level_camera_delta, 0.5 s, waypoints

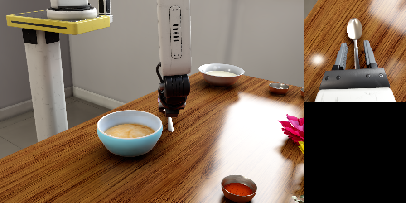R 53 374 864, -3 64 77, 100 0 4, 34. Camera 404, 0 38 93, 100 -1 0

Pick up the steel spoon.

R501513500500500500500
